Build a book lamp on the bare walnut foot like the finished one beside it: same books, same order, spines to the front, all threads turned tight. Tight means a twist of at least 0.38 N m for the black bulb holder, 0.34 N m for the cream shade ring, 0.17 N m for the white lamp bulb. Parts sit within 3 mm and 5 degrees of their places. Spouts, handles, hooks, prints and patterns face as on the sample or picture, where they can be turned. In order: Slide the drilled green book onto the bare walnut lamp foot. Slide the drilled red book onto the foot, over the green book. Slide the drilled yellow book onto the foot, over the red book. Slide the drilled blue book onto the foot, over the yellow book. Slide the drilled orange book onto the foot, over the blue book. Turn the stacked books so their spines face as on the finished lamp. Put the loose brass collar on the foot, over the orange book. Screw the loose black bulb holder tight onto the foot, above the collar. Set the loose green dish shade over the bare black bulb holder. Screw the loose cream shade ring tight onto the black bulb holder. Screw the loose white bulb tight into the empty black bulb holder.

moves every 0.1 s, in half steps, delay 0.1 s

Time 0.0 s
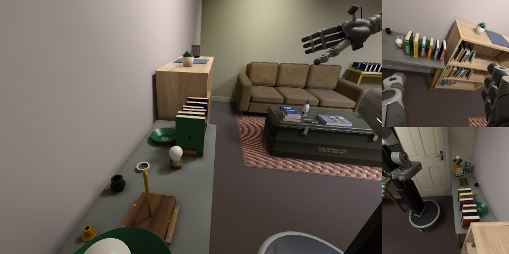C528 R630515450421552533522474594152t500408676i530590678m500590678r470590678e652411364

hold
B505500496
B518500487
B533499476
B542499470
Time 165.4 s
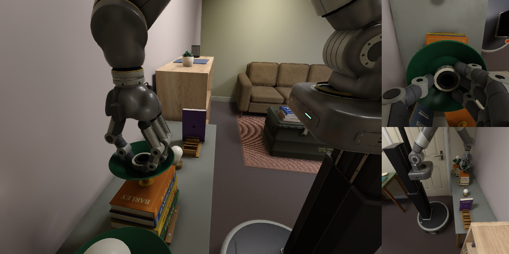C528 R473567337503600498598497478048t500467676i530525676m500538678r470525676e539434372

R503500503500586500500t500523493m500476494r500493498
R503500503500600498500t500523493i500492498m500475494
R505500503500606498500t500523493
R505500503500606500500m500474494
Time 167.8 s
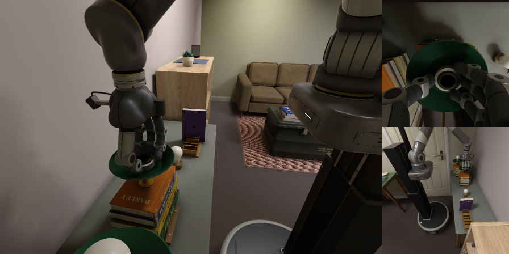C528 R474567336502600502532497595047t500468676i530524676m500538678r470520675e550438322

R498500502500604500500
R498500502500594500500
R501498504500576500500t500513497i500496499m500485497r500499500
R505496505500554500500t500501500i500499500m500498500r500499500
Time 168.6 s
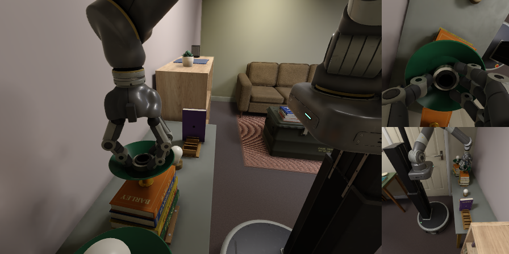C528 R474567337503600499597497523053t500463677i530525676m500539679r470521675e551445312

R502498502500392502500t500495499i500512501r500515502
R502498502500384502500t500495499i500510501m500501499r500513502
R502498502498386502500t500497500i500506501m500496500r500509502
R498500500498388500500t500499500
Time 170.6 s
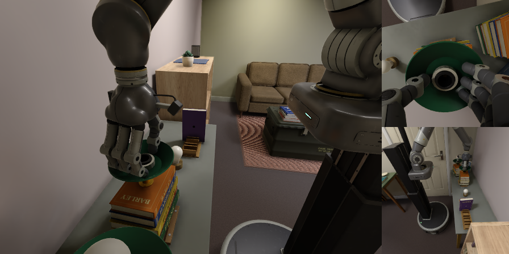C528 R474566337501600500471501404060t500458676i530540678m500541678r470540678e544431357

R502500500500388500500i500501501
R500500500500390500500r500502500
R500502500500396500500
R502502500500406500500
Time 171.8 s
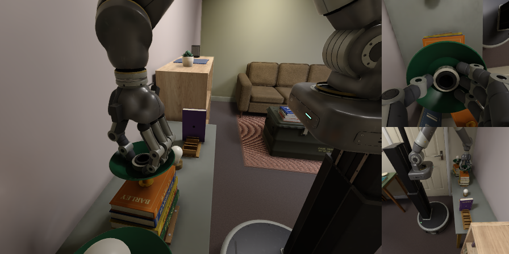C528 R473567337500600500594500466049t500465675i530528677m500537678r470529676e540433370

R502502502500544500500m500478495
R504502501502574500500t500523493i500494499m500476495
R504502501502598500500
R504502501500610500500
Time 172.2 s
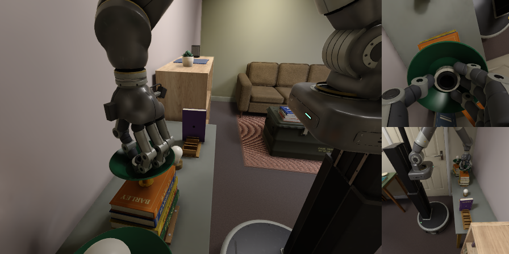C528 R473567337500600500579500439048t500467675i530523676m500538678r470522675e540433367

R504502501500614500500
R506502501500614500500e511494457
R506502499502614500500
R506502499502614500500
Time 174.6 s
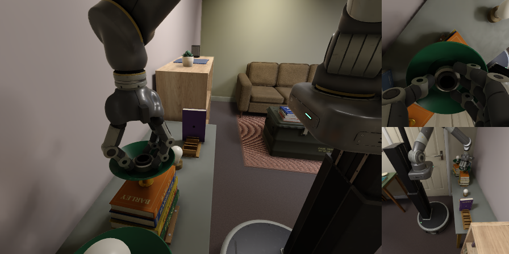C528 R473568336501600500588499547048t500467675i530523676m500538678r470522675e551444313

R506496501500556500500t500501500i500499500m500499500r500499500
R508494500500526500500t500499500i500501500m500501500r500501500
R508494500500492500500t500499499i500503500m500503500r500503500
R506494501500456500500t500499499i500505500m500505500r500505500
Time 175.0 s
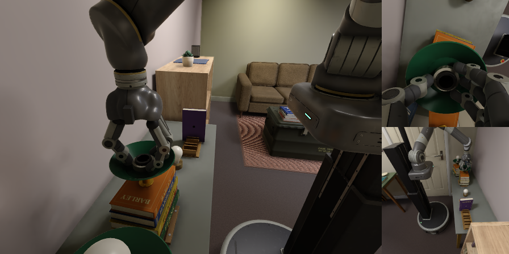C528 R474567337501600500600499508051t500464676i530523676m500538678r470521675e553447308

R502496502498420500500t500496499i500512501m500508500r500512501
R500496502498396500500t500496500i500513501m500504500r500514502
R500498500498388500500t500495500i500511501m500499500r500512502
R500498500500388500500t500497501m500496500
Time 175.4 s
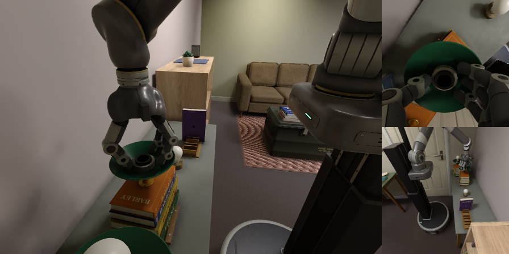C528 R474567337501600500581499559062t500459675i530533677m500545678r470532676e552441316

R498498500500388500500t500499501i500503501r500504501
R498498500498388500500i500502501r500503501
R498500502498388500500t500501500r500503501
R500500502498388500500
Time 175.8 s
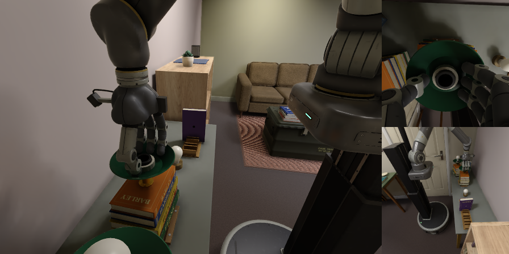C528 R474567337501600500506500600061t500457676i530540678m500541678r470539678e550435327

R500500500500388500500
R498500500500388500500r500502500
R498500500500390500500r500502500
R498500500498390500500i500501500r500502500
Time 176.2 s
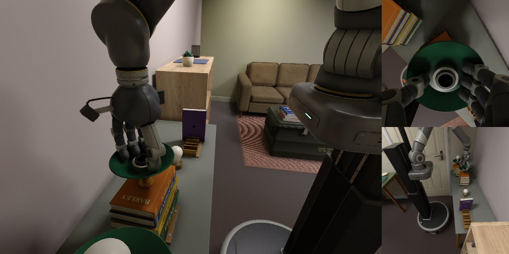C528 R474567337500600501428500569060t500457676i530540678m500541678r470540678e548432337

R500500500498388498500e491496533
R500500500500388498500
R500502498500388500500r500502500
R500502498500388500500
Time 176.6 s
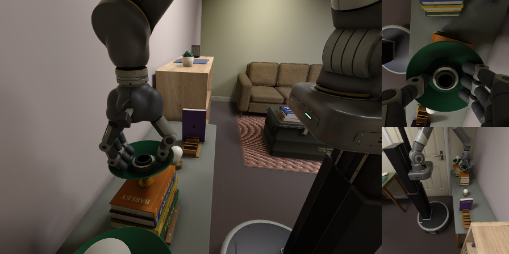C528 R474566337501600500401501490060t500457676i530540678m500541678r470540678e546431345

R500500500500390500500
R500500500500390498500
R500500498500388498500
R500502498498388500500i500501500
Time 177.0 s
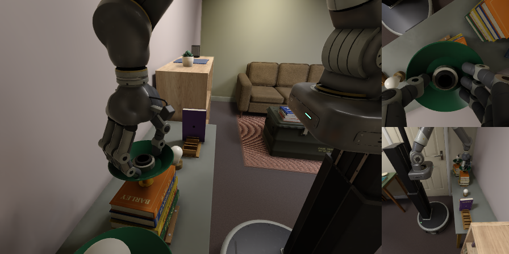C528 R474566337500600500443501418060t500457676i530540678m500541678r470541678e544430353

R502502500498388500500
R502502500500388500500
R502502500500388500500r500502501
R502502500500394500500
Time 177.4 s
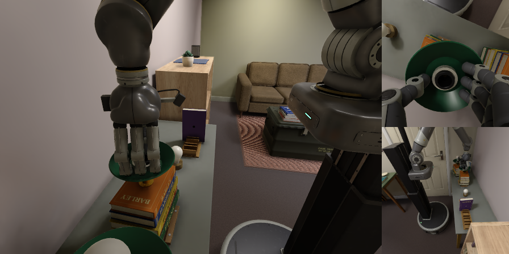C528 R474566337500600500526500404060t500457676i530540678m500541678r470540678e543431361

R502502500500406500500i500501500r500502501
R500504500500424500500t500507500i500493500m500492499r500493500e491506514
R497510503502446500500t500512500i500488500m500487499r500488500
R495512503502468500500t500512500i500488500m500488500r500488500
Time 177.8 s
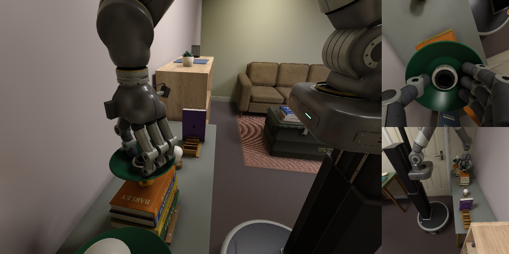C528 R474566337500600500584500445058t500458676i530539678m500539678r470539678e541432367

R497506503500488500500t500502500i500499500m500499500r500499500
Rt500510497i500499499m500492498r500498499
Rt500519493i500495497m500486496r500494497
Rt500523492i500491497m500484496r500490497
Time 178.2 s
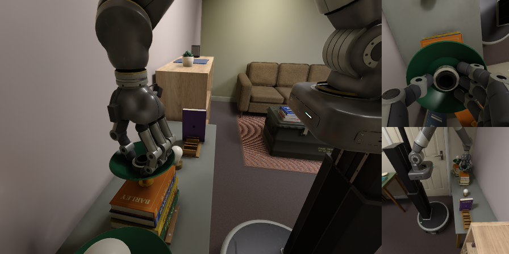C528 R473567337500600500591500459049t500465676i530531678m500537678r470530678e540433368

R500506502500516500500t500524492i500490498m500480496r500490497
R502504502500544500500m500478496
R504504501500574500500t500523492i500494499m500476495
R504504501500598500500i500494499m500475495r500497500
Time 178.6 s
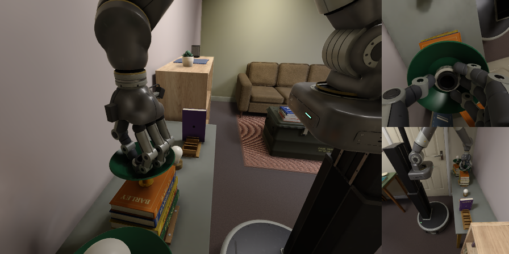C528 R473568337500600500584500446046t500468675i530523676m500538678r470521675e540433367

R506504501502610500500
R506504501502614500500
R506506499500614500500
R506506499500614500500
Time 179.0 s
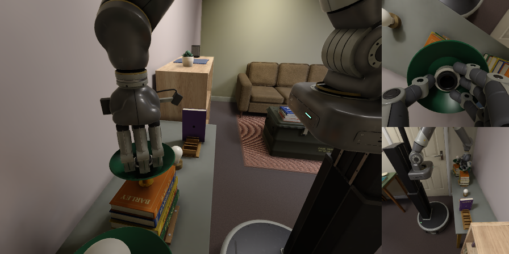C528 R473568338500600500521500402046t500468675i530523676m500538678r470520675e542431361

R506506499502614500500
R505506497502616500500
R505506497502616500500e510502453
R503506495502614498500
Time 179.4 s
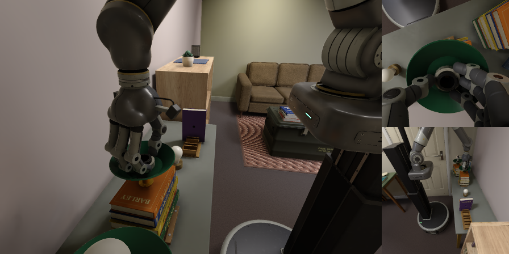C528 R474568338500600500440500420046t500468675i530523676m500538678r470520676e544430354

R503506495502614498500
R503506495502614500500
R501506496502614500500
R501506496500614498500
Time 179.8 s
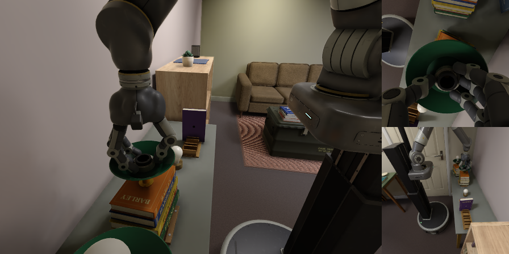C528 R475568337500600500400500494046t500468675i530523676m500538678r470520676e546431345

R499506496500614498500
R499506496500616498500
R499506496502602500500e506516452
R500506498502570500500
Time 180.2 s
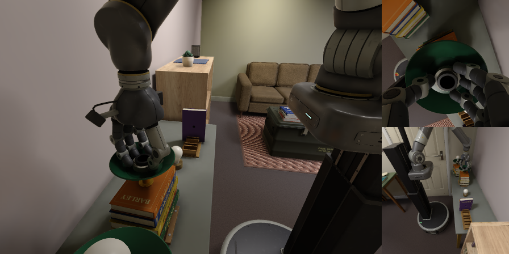C528 R475568336500600500431500572046t500468675i530523676m500538678r470520676e548433336

R500504498500548498500
R498504500498540498500
R500506500498538500500
R500506500500540500500
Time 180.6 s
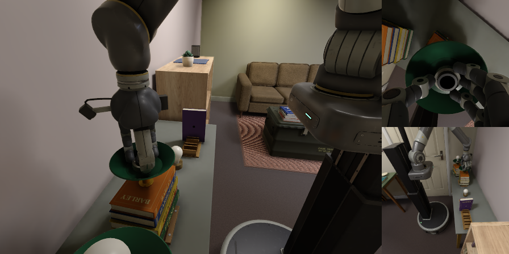C528 R474568336500600500466500594046t500468675i530523676m500538678r470520676e549434330

R500506500500540498500t500522493i500494498r500497499
R500504500500540498500
R500504500498540500500
R500506500498538500500
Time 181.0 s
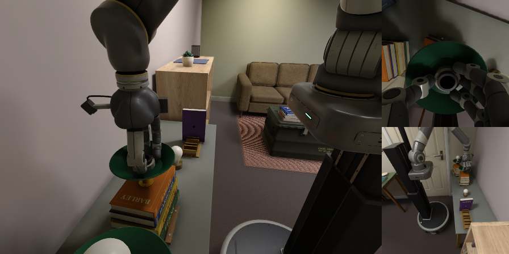C528 R474568336501600501495499600046t500468675i530522676m500538678r470520676e549436327

R500504500500538500500
R500504500500540500500
R500506500498554500500
R498506502498584500500
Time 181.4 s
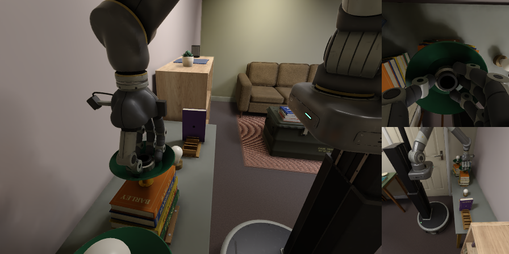C528 R474568336500600501523499597046t500468675i530522676m500538678r470520675e550437324

R498504502500606500500e505532448
R498504502500614500500
R498504502500610500500
R500504502500598500500
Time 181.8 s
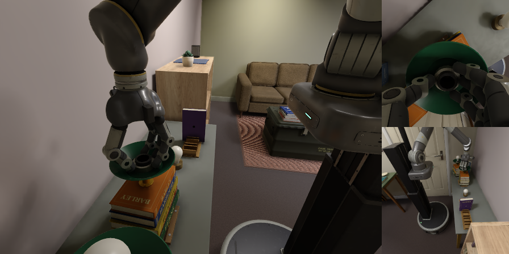C528 R473568336500600500581499558046t500468675i530522676m500537678r470520675e551443314

R502502502500580500500t500513497i500497499m500486498r500499500
R506496501500558500500t500501500i500501500m500499500r500499500
R500500500500494500500t500499500i500503500m500501500r500502500
Rt500498500i500505501m500503500r500503500
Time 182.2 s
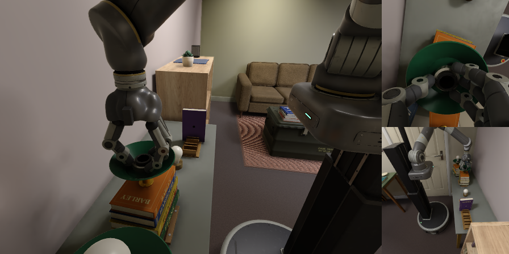C528 R473568337501600500600499504047t500467675i530520675m500537679r470520675e552448307

Rt500497500i500506501m500504500r500505501
Rt500493500i500512501m500507500r500513501
Rt500491500i500514502m500505500r500518502
Rm500501500
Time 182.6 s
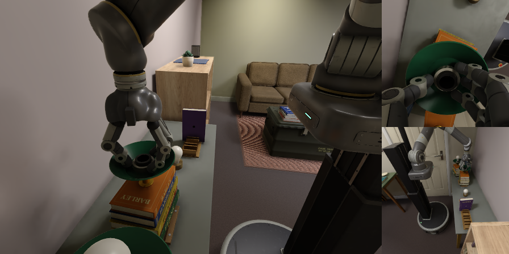C528 R473568336501600500599499516055t500464675i530528676m500542679r470525676e552448308

Rt500492500i500507501m500497499
Rt500492501i500507501m500496500r500505501
R500504500500502502500i500507501r500506501
R500504500498496502500t500491501i500508501
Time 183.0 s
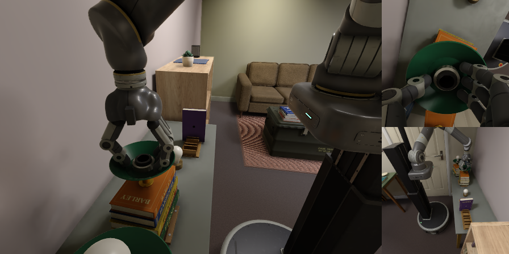C528 R473568337501600500599499515058t500460675i530536677m500542678r470537677e552447308

R500506500498480500500t500491502r500507502
R500506500500466500500t500491502i500509502
R500508500502458500500t500491502r500508502
R500510500500456500500t500503501i500496501m500493500r500496501
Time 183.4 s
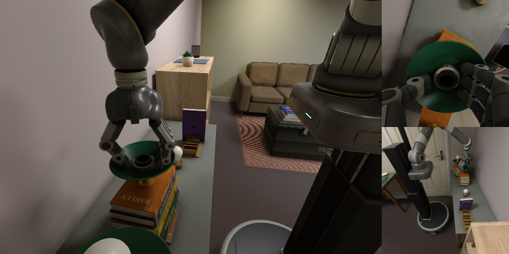C528 R473567336500600500596500528058t500459675i530538677m500540678r470538678e552445310

R500510500500458500500t500510501i500489501m500487500r500489501
R500510500500466500500t500511500i500488500m500499499r500488500
R498506500t500511500i500495500m500501499r500495500
Rt500501500m500498500
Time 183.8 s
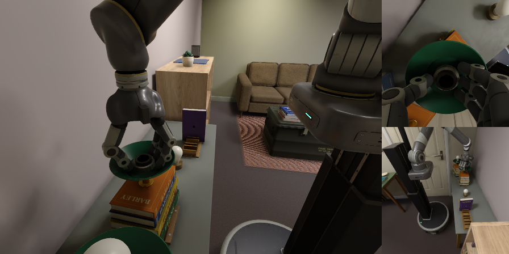C528 R474568336500600500584500555049t500465676i530530678m500537679r470529678e552443314

Rt500507498i500497499m500491499r500497499
Rt500516495i500492498m500484498r500492498
Rt500526490i500487496m500481496r500487496
hold
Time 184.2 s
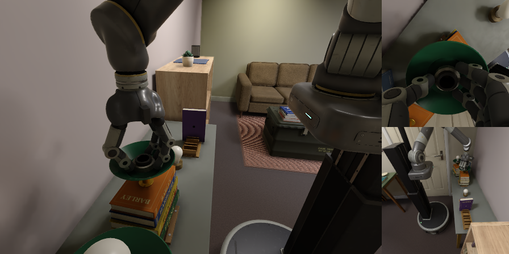C528 R473568336500600500583500556047t500467676i530526677m500538678r470525677e551443314

R500500502500504500500t500525491i500490497m500478495r500492498
R500500502500518500500r500494498
R500500502500530500500t500525491
R500500502500536500500
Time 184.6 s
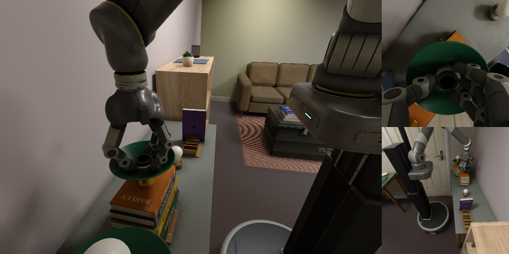C528 R473568336500600500586500551046t500469675i530524677m500538678r470520676e551444313

R500500502500534500500
R500500502500530502500
R502500502500524502500
hold
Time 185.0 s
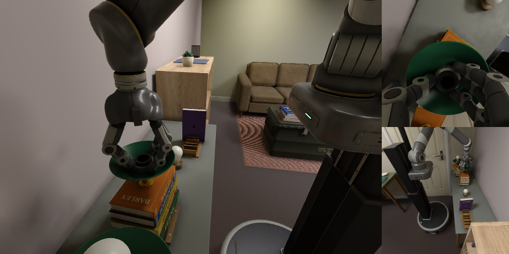C528 R473568336500600500595500533046t500469675i530523677m500538678r470520676e552445310

hold
Rt500522493i500494498m500481496r500494498
Rt500509498i500498500m500492499r500497500
Rt500499500i500501500m500501500r500501500
Rt500498500i500502500m500502500r500502500
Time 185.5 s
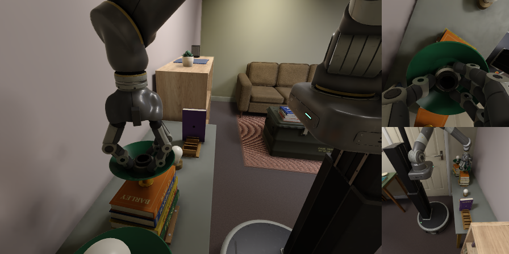C528 R473568336499600500595500531047t500468676i530523677m500538679r470520676e552446310

Rt500498500i500503500m500503500r500503500
Rt500497500i500505500m500504500r500505500
Rt500491500i500517501m500509500r500518501
Rt500490500i500520501m500509499r500521501
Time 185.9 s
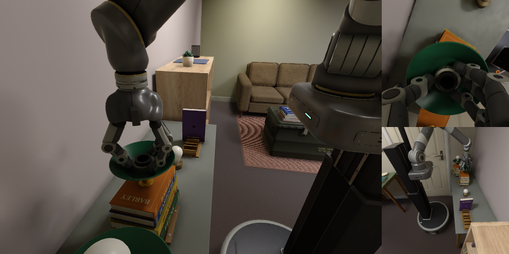C528 R473568337499600500596500528053t500465676i530524677m500541679r470523676e552446310

Ri500514501m500508499r500514501
Rt500492500i500509501
Ri500508501m500501500r500507501
R502504502t500492501m500499501r500507502
